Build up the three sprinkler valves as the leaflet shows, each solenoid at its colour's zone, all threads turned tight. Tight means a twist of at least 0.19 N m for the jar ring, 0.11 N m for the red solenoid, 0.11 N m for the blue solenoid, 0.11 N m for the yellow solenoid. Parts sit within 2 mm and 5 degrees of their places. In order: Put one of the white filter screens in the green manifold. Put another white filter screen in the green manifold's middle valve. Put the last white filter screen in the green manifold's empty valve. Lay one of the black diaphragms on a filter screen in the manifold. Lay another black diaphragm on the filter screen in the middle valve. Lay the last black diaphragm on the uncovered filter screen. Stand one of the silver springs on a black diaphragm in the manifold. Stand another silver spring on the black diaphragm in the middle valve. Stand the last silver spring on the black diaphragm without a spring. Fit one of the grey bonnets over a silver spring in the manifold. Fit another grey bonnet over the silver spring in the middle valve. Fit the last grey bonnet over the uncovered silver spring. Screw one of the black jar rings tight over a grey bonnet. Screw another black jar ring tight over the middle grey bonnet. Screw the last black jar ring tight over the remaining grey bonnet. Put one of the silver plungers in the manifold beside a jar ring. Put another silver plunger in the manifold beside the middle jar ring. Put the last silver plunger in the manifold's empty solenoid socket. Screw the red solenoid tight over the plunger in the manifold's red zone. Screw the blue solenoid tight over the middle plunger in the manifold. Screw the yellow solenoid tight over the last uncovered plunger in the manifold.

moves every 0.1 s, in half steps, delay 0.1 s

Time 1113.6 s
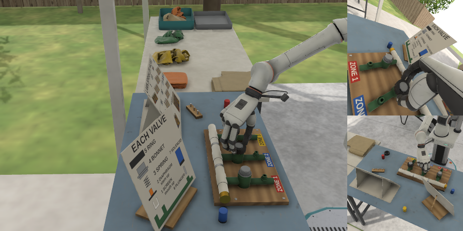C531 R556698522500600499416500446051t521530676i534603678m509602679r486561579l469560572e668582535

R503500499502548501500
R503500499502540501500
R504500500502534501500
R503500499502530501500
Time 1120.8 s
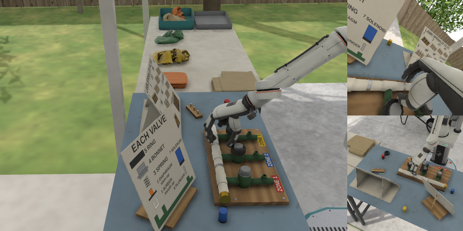C531 R541699532494600502412493547049t520535675i534606678m509605679r486561579l468560572e665584526

R549500510t498489501
R546500495t500489501
R542500480t502490501
R535500468t504491501
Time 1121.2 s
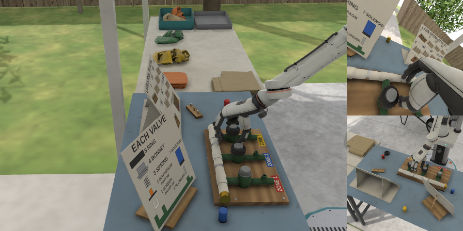C531 R551699533493600503412493547057t515527676i534606678m509605679r486561579l468560572e672581527

R523500460t506494501
R512500457t507497501
R507500461496500494500t507501501
R508502468494500489500t505504500
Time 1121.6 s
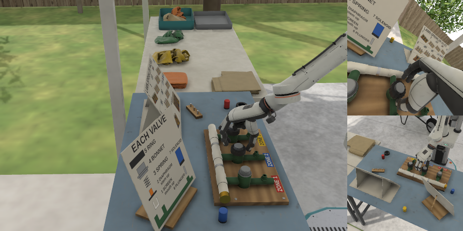C531 R555699524494600503412493547065t520519677i534606678m509605679r486561579l468560572e675579525

R506502483495500491500t501505500m500502500r500499502l501499502
Rt499506499r500496505l501498505
Rm500501500r500497508l501497507
Rt499503500m500499499r500499505l500499504
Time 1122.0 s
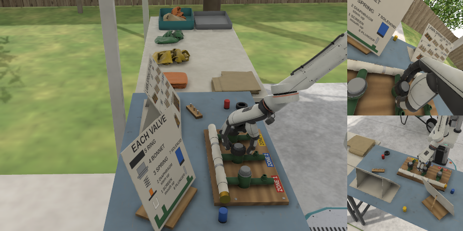C531 R556700521499600500412499547060t522525677i534606678m509607679r486558583l469558575e674580524

Rt499502500i500498500m500496499r500500509l501498508
R502498501500502500500t499504500i500495500m500494499
Rt500505500m500495500
R502498501500504500500t500499500i500499500m499500500r500500502
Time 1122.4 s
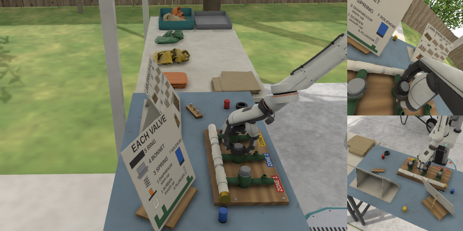C531 R556700521499600500412499548054t521528677i534603678m509603678r486557593l469556584e674580524

R504498502500506500500t501505499i500498499m500498499r500500499l501500499
R504498502500514500500t501511498i499496499m500495498r500500496l501500496
R502498501500528500500t501516497i499493499m500493498
R502498501500548500500r500500496l501501496
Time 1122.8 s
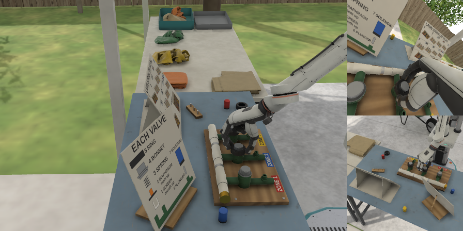C531 R556700521499600500416499555053t521529676i534603678m509603677r486557591l470556582e673580523

R502498501500566500500t502515498i499492499m499492498r500500496l501501496
R502498501500578500500t503515498r500500496
R502498501501586498500t505515498r500501496l500501497
R502500501501586498500t507515498r500501496l500501497
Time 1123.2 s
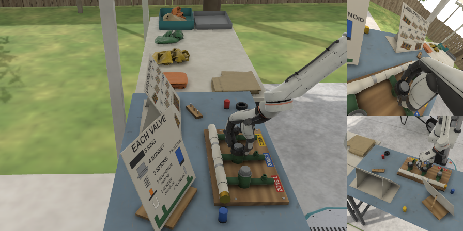C531 R556699521498600499454499589050t518530676i534601678m508601677r486557586l470557578e666584519

R500502500501582498500
R502502501501562498500r499501496l500501497
R500502500499540497500t511515498m500494499l500501497
R500502500499522497500t514514498r499502498
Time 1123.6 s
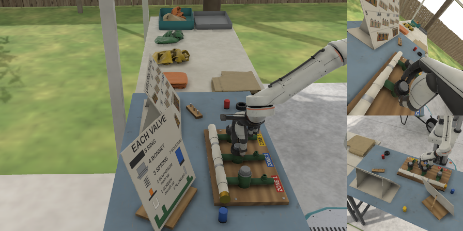C531 R556699521497600501504499600048t513531676i534601678m508600677r486558582l470558574e653593514

R499502502
Rt517514498i498493498r500502499l500501499
hold
Rt504511498i498494499m500495499
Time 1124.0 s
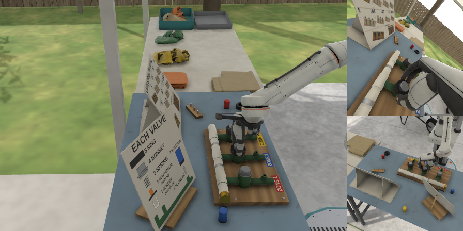C531 R556699521498600501509499600049t522531676i534601678m509601677r486560580l469559572e651596513

Rt500503500i499498500m500498500l500499500
Rt499499500i500501500m500501500r500499501
Rt499498500i500501500m500501500
Rt500498500i500502500m500502500
Rt500498500i500502500m500502500
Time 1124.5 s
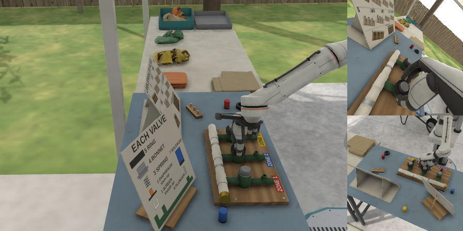C531 R556699521499600501510499600053t521529676i534603678m508603678r486559580l468559572e650596513

Rt500495500i500506500m500506500r500499502l501500502
Rt500495500m500506500r500498506l501499504
Rm500504500r500499505
Rt500499500r500499509l501498507
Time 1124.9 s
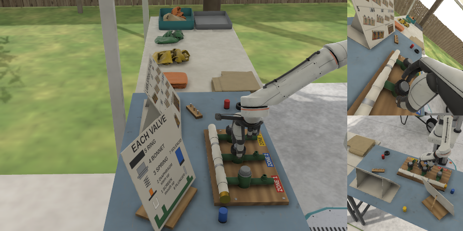C531 R556700521499600501510499599064t521524676i534609678m508609678r486558584l469558575e650596513

R502498501l500499505
Ri499500500r500499506l500500504
Rr500500503l500500502
Rl501500502
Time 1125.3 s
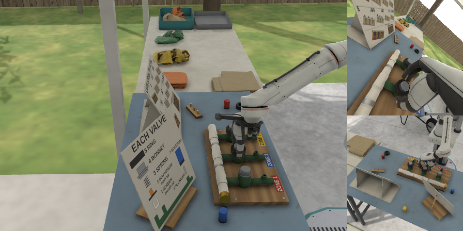C531 R556700521499600501510500599064t521524676i534609678m508609678r486557593l469557581e650596513

Rl501500502
R502496501t500498500i500502500m500502500l501500502
R501482503l500499502
R503466504l500499501
R503456504
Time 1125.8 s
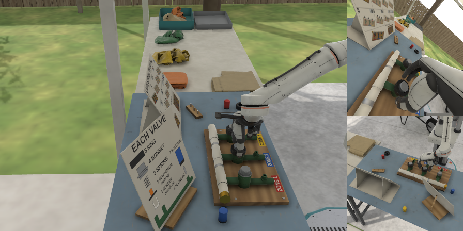C531 R556697521499600501510500599067t521522676i533611678m509611678r486557593l470556584e651596513

R502454505
R506456520500498500500
R512464541500494500500
R516476569500490500500
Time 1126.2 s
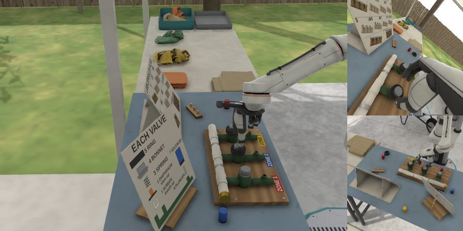C531 R557688524498600501509499600068t521522676i533611678m509611678r486557593l469556584e654593515

R520486593500486500500
R525496611500484500500
R526502614500484500500
R527504617502484501500
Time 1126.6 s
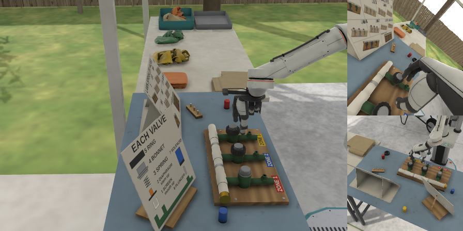C531 R561686545499600500498500600068t521522676i533611678m509611678r486557593l469556584e662586523

R527506617502484501500
R526506618502484501500
R525504616502484501500
R526504618502484501500
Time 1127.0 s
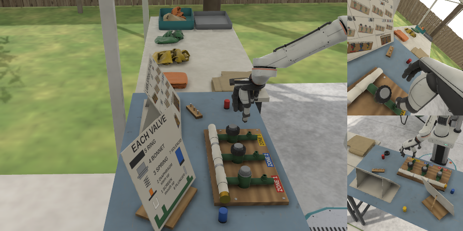C531 R566688570499600500485500599068t521522676i533611678m509611678r486557593l469556584e670581531

R527506617504484502500
R527506617504484502500
R527506617502484501500
R525508616501484503500
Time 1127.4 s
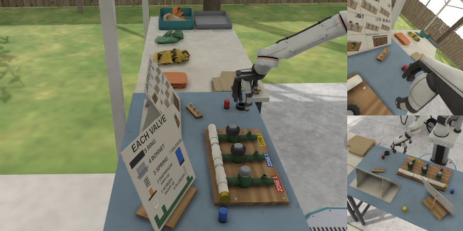C531 R572689595500600500472500596068t521522676i533611678m509611678r486557593l469556584e675580538

R525510616503484504500
R526514614504484502500
R525520611504486502500
R521532596504488502500
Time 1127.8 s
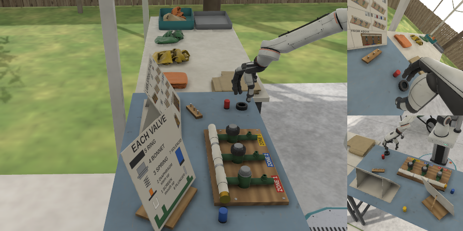C531 R577692620500600500460500592068t521522676i533611678m509611678r486557593l469556584e676581546

R517542577504490502500
R510548549501494503500
R507550528501496503500
R505542509
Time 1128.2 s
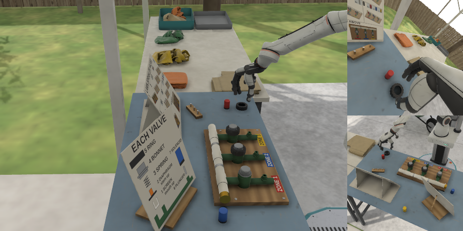C531 R580702635500600499454501589068t521522676i533611678m508611678r486557593l469556584e672584555

R502528501
R501512498
hold
R501498498
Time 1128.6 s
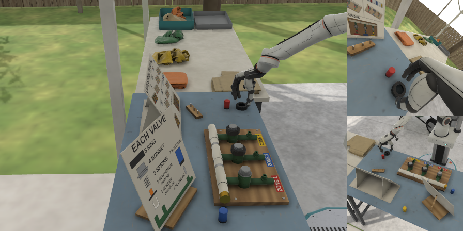C531 R580707635499600500454500589068t521522676i533611678m509611678r486557593l469556584e670586557

hold
R501500498
R501510498
R503520499
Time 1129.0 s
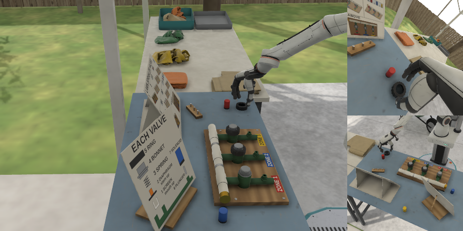C531 R580708635499600500454499589068t521522676i533611678m509611678r486557593l469556584e670586557

R503526499
R502524501
R500518500
R503510499
